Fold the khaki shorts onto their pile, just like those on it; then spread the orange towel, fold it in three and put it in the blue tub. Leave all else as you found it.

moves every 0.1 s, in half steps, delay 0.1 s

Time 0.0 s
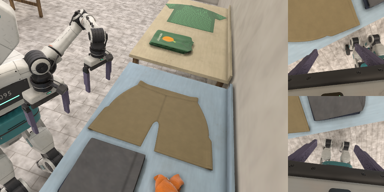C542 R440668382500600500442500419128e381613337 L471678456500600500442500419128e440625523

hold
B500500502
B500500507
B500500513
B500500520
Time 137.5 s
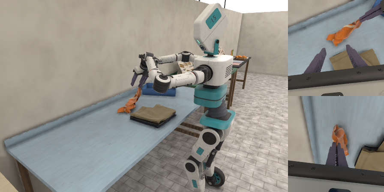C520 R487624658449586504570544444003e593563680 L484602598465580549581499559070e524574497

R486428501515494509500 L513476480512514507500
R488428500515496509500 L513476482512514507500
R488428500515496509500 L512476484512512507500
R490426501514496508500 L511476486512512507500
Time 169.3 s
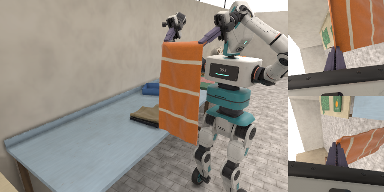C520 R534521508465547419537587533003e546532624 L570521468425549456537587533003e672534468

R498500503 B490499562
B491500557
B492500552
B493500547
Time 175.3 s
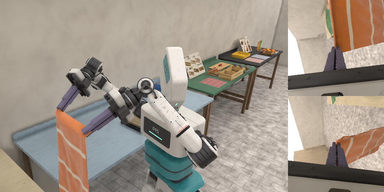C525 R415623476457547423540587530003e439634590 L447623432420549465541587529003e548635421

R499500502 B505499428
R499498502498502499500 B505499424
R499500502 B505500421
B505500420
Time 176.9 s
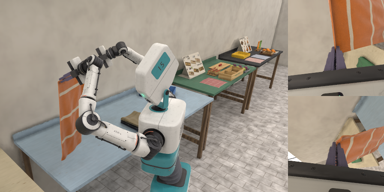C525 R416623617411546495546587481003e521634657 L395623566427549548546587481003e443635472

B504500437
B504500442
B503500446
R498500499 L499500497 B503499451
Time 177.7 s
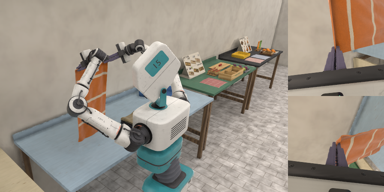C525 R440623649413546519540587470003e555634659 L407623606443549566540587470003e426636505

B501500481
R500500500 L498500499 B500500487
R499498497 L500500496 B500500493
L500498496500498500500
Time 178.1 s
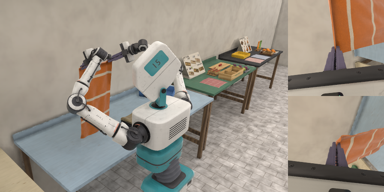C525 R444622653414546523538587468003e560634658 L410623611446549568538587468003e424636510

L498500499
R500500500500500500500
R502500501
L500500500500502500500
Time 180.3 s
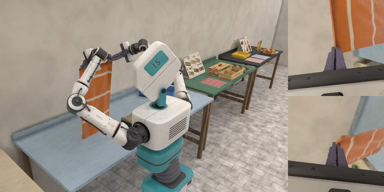C525 R443622654414546523538587469003e560635658 L409622612446549568538587468003e424636511

R464502536504502504500 L464502536504500504500
R456504543505502507500 L453504544505502507500
R454504546506502510500 L451504549506502510500
R453506548507502508500 L452504547507500508500
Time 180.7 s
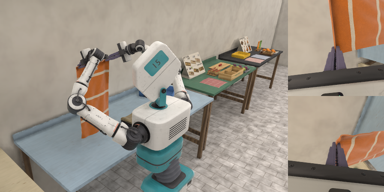C525 R434623662412541525534590472003e555637659 L399623621444544570534590471003e424639516

R454508546507502508500 L453508546507500508500
R454508546506502510500 L453510546506502510500
R454510546506502510500 L451510545508502511500
R453510544507502508500 L453510546509500509500e499514520
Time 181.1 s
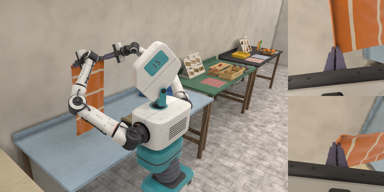C525 R425625671411536527529592475003e549640660 L390625630442538572529592474003e423643521

R453510544507502508500 L453510544507500508500
R455512545506502510500 L454512542507500508500
R453514546506500510500 L451514545507500508500
R450516546507500508500 L447516547507500508500
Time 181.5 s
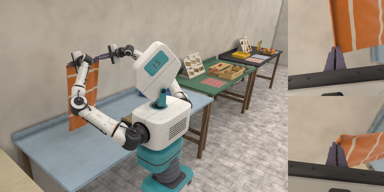C525 R413628682409528529523595480003e541644659 L378628641440531574524595480003e423646527

R446518549507502508500 L444516548507500508500
R443518552507502508500 L442520549507500508500
R441520551507500508500 L442522549507500508500
R444524550507500508500 L444524550507500508500
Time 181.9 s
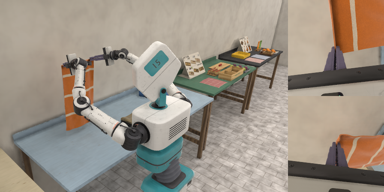C525 R401632693407523530519597484003e529649655 L365633652439524576518597484003e427651537

R448528546507502508500 L449526544507500508500
R455528540506502510500 L456530538507500508500
R467530530506502510500 L466532528507500508500
R479536521505502507500 L479534519507498508500
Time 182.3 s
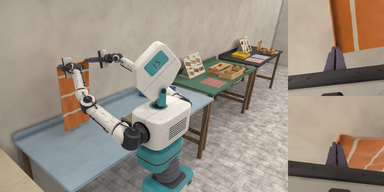C525 R391639702406516531513599489003e517655648 L356640661439517577513598488003e432655548

R496542504 L496542504
R511550492500500500500 L510550489500500500500e460526455
R524554479497500496500 L522554478497502496500
R533552470495500493500 L532552471495500493500
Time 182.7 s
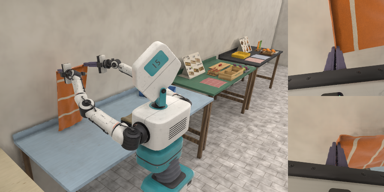C525 R392649701406515532512599489003e524660656 L356649660438516577512599489003e425661541

R541546467493500492500 L539546466494500490500
R545540464491498491500e558498531 L543538463493500492500
R547536461491498491500e556496526 L545536460493500492500
R547534459494500490500 L546534458492500489500
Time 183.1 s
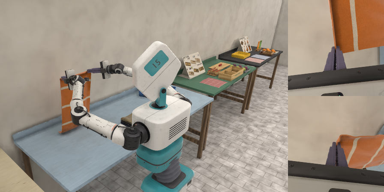C525 R402659693407522531518597484003e537660663 L366660652439523576518597484003e419665529

R547536459494500490500 L546536458492500489500
R546538463491500491500 L545538460491500491500
R543540463491500491500 L541540462491500491500
R540542464493500492500 L539540463493500492500
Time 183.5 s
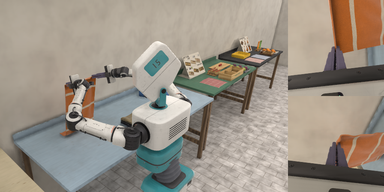C525 R410667685409529529523595479003e547662667 L375667644440530574523595480003e416667521

R539544466495500493500 L539542463493500492500e491506464
R539546468493500492500 L539546466493500492500
R539548468494500490500 L539546468493500492500
R539548468494500490500 L537548467493500492500
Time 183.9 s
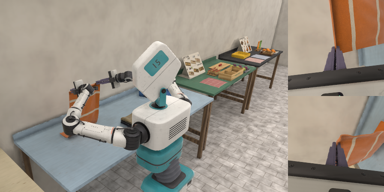C525 R420678677411535528529592475003e554665669 L385678635443538573529592475003e414670514

R539548468493500492500 L537548467493500492500
R539548468495500493500 L537550467493500492500
R537550467495500493500e525506504 L537550467492500494500
R536548469493500492500 L536550469492500494500
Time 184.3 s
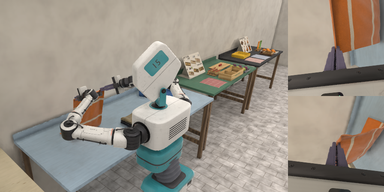C525 R429688669413541526533590471003e560668670 L393688628445544571533590471003e413673509

R538548470493500492500 L536548469493500492500
R536550469493500492500 L537548467493500492500
R536550469495500493500 L537550467493500492500
R536550469495500493500 L536548469495500493500
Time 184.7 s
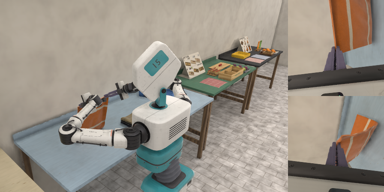C525 R437699662415546524538586467003e565671671 L401699621447550569538586467003e413677505

R538550470493500492500 L536550469495500493500e500508482
R538550470493500492500 L536550469493500492500
R536550469495500493500 L537550467492500494500
R536552469495500493500 L536550469492500494500
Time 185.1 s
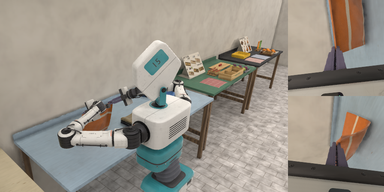C525 R444709656417551522542583463003e570675671 L408709615450555567542583463003e413679501

R536550469493502492500 L536550469493500492500
R536550469493500492500 L536550469495498493500
R536550469496500491500 L536550469495500493500
R535550471495500493500 L535550471493500492500
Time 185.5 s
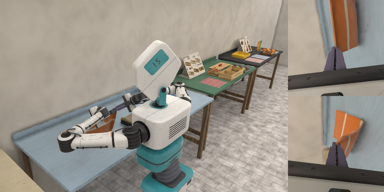C525 R452720649420556520546579460003e573679671 L416720608452560565546580460003e413684498

R535552471495500493500 L533552470492500494500
R536552469493500492500e512514499 L536552469494500495500
R536552469493500492500e509510500 L536550469493500492500e502516492
R535550471493500492500 L534552468493500492500e503512495
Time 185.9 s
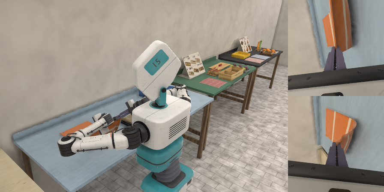C525 R460731643423561517550575456003e576682670 L424731601456565562550575457003e414689496

R535552471494500490500 L533550470493500492500
R535554471494500490500 L535552471491500491500
R535552471493500492500 L535552471491500491500
R535552471493500492500 L536554469493500492500
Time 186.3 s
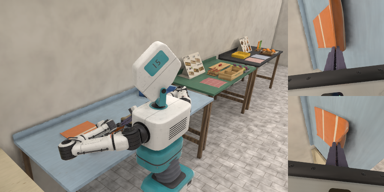C525 R468744635427567513555569452003e578687669 L433744594460572557555569452003e415693495

R535552471493500492500 L533552470493500492500
R535554471493500492500 L533554470493500492500
R534556472494500490500e499514497 L532554471491500491500
R532554471492500489500 L532554471491500491500
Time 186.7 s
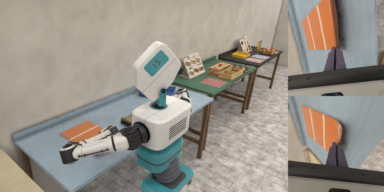C525 R475754629430571510558564450003e579691669 L439754588464576554558564449003e416699494

R531554473490500488500 L532556471490500488500
R533556474490500488500 L531556473490500488500e506516496
R526546479492500489500 L524544479492500489500e504508497
R517532484495500493500 L517532484493500492500
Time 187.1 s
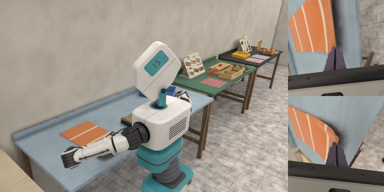C525 R482767623437577505563555445003e579695668 L446767582471582549563555445003e418702493

R509518491 L510518489
R504506497499500497500
hold
hold
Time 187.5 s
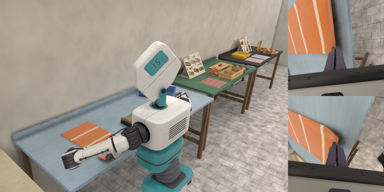C525 R483769622438579504564553445003e579696667 L448769581472584547564553444003e418703493

hold
R500508500 L500508500
R502516501 L500516500
R502512501 L500512500
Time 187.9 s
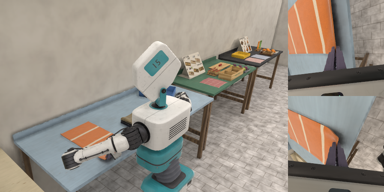C525 R483771622438579504564553445003e579697667 L448771581472584547564553444003e418704493

hold
hold
R496496504500500500539 L494494504500500500539
R492490507 L490490506
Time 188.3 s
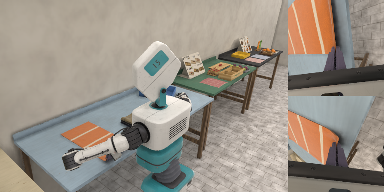C525 R483771622438578504564553445003e579696667 L447771581472583547564553444003e418704493

R493492505 L494492504
R497496501
R504492497497500496500 L503492499497500496500
R506486496495500493500 L506486496495500493500
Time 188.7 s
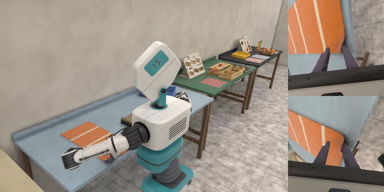C525 R482769623439579503565552444042e579695668 L447769582473584547564552444042e418703493

R507484495493500492500 L508484493493500492500
R511482492491500491500 L507480490493500492500
R513474491488500487500 L509474487490500488500
R516470490488500485500 L513472484486500484500
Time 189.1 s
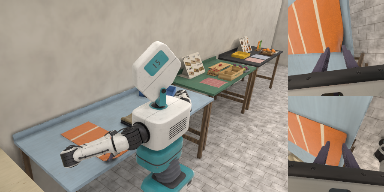C525 R485765621445584498568543441042e579691669 L448765579479589542568544441042e416699493

R515478492489502481500 L512480486485498486500
R513488493495502479500 L509488491486498488500
R512492495500504478500 L508494493485500490500
R511494496505504478500e450484506 L507496495486500493500
